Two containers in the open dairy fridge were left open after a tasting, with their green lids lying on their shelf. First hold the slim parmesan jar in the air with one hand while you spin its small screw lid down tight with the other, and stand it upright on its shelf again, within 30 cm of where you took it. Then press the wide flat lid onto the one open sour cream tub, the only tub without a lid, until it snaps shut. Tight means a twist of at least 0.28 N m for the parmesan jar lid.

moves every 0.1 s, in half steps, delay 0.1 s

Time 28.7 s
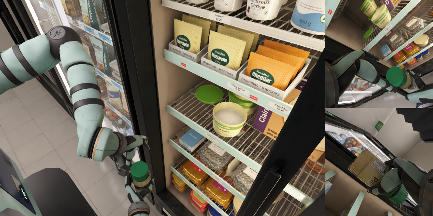C544 R475667340544514589410500544051t514508604i518572605m504571605e482640221 L474639339499600501442500419078t513506605i518415605m503415605e432562379

L499508492498500499500t500501500
hold
hold
R497496500
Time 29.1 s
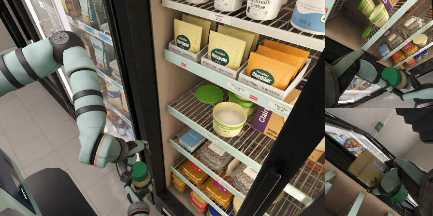C544 R475667340544514589410500544051t513508604i518572605m504571605e483640221 L475640337500600500442500419079t513507604i518415606m503415605e432563378

hold
L496496499
R499498502 L494494501
hold
R497498500
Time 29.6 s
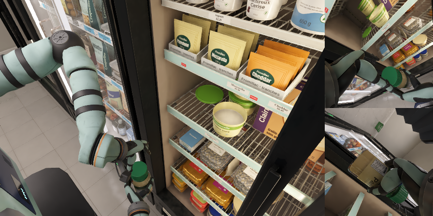C544 R475667340544514589410500544051t513508604i518572605m504571605e483640221 L474640338500600500442500419079t513507604i518415606m503415605e432562378

hold
hold
L497508498t500497500i500503500m500503500
L495518496t500492502i500503501
L492530497t500499500i500499500m500502500
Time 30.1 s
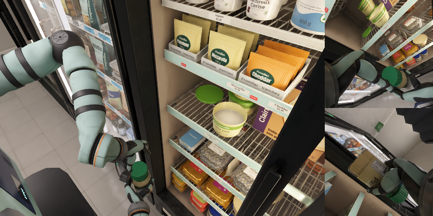C544 R475667340544514589410500544051t513508604i518572605m504571605e483640221 L474641337500600500442500418077t513506604i518417606m503416605e433564378

L491538496t500498500i500503499m500505500
L494532495t500500499i500502499m500505500
L494520498t500498499i500502499
L496510499t500497499i500503499
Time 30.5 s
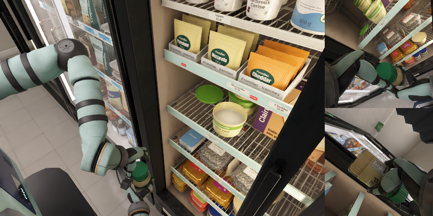C544 R475667340544514589410500544051t513508604i518572605m504571605e483640221 L473649336500600500442500419069t513502605i518419605m504421605e434569377

L497506500t500495501i500505501m500503500
Rt504538490 Lt501481501i500515501m500507500
Lt500499500i500501500m500499500
Li500499499m500502500
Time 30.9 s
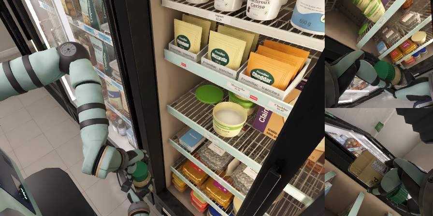C544 R475667340544514589410500544052t513508604i518572605m504571605e483640221 L473650336500600500442500419053t513493606i518427606m504426605e434570377

Lt499508499i500496499m500505500
Lt500505499m500505500
Lm500505500
Lt500492500i500507500m500502499
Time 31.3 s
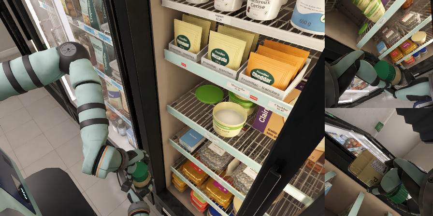C544 R475667340544514589410500544051t514508604i518572605m504571605e483640221 L473650337500600500442500419061t513500605i518423605m504428605e434570377

Lt501474499i499518500m500507499
Lt503459493i499527497m500512498
Lt503460490i499526495m500514497
Lt503459487i499529493m500518496
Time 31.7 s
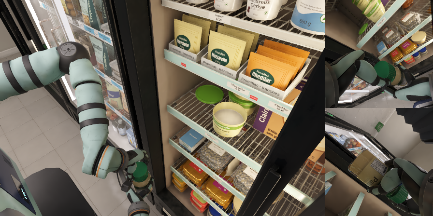C544 R475667340544514589410500544051t514508604i518572605m504571605e483640221 L473650336500600500442500419049t513491605i517430606m503429605e434570377

Lt503459487m501519496
hold
Li500529493
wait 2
L496498499500544500500
L496498499500588500500
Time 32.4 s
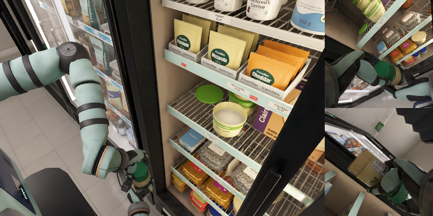C544 R475667340544514589410500544051t514508604i518572605m504571605e483640221 L473650336499600500432500427049t514492605i518430605m503430605e432571380

L494498501498604499500
L493498500498606499500
L493498500498604499500t501459487
L496498499500602500500e451478543
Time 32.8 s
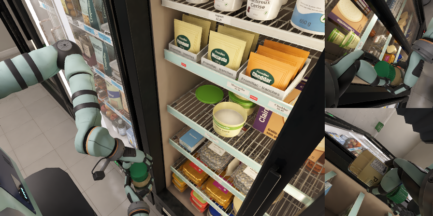C544 R475667340544514589410500544051t514508604i518573605m504571605e482640221 L473651337500600500400500496049t514492605i518430605m503430605e419576396

Re497500500 L497498498500592500500
Rt501537490 L497496498497580500500
L497500498497568500500e511436481
L498496499499560502500
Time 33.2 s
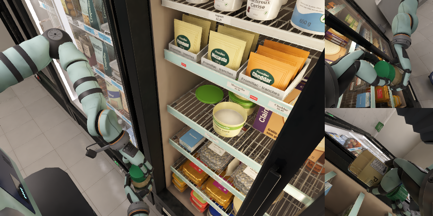C544 R475667340544514589410500544051t514508604i518572605m504571605e482641221 L472651336500600500416500555049t513492605i518430605m503430605e417565397

L497498498499556502500
L500498500498554499500
L500496503500556497500e559426372
L497494500501564498500e541472411
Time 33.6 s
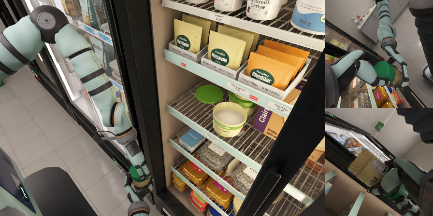C544 R475667340544514589410500544051t514508604i518572605m504571605e482641221 L473651337501600500446501584049t513492605i518431605m503431605e428545375

L496496499502576501500e528506451
L494498501500588503500e523530479
L493500502500598503500e518546499
L494500501502604501500e521562505
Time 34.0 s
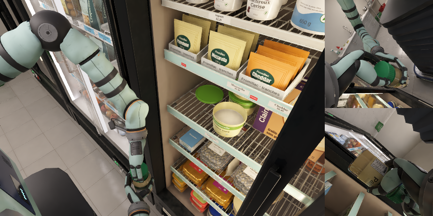C544 R475667340544514589410500544051t513508604i518572605m504570605e482641221 L473651337500600500509500600049t513493605i518431606m503431605e433550369

L497498500500604500500e521564498
L498498499500604500500e522568491
L500500497500606500500e523568479
L498498499500606500500
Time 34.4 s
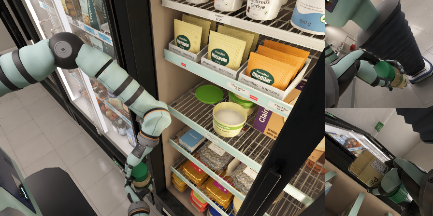C544 R475667340544514589410500544051t513508604i518572605m504571605e482641221 L473651337500600499578500563049t513492605i518431606m503431605e438563367

L498498499501604498500e524526443
L497500498501604498500e516526462
L497498498500596500500e509524477
L498498499500582500500e506516485
